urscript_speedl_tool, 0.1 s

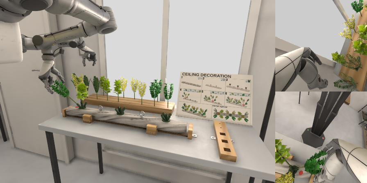R -454 221 887, 28 88 38, -44 47 -76, 51, tips 11 5 134, 17 96 135, 7 48 75, -11 44 68. L -369 138 1241, -20 96 20, -73 -1 -68, 34, tips 13 -16 134, 16 -86 136, 7 -47 80, -11 -44 71. Base. Camera 397, 0 27 96, 100 0 0

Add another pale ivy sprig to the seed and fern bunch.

speedl(in_tool([-0.021, -0.025, -0.158, -0.01, 0.03, 0.08]), a=5) # right
rq_move(128) # right
set_thumb([0.000, 0.000, 0.000]) # right
set_index([0.000, 0.000, 0.000]) # right
set_middle([0.000, -0.008, 0.010]) # right
set_ring([0.000, 0.000, 0.000]) # right
speedl(in_tool([0.116, -0.174, 0.057, -0.07, -0.12, -0.06]), a=5) # left
rq_move(171) # left
set_thumb([0.000, 0.000, 0.000]) # left
set_index([0.000, 0.000, 0.000]) # left
set_middle([0.000, 0.000, 0.000]) # left
set_ring([0.000, 0.000, 0.000]) # left
set_base([0.000, 0.000, 0.00])
